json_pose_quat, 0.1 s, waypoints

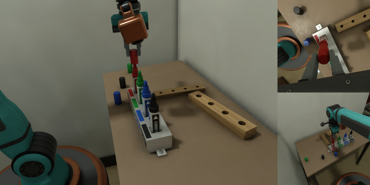R 478 -63 197, 0 0 -100, 91 -41 0, 25. Camera 266 -667 402, 29 82 -49, 92 -38 -9
{"arm": {"position": [0.478, -0.063, 0.197], "rotation": [0.001, -0.838, -0.545, 0.000], "gripper": 0.025}}

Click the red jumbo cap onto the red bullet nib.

{"arm": {"position": [0.478, -0.063, 0.170], "rotation": [0.000, -0.839, -0.544, -0.001], "gripper": 0.016}}
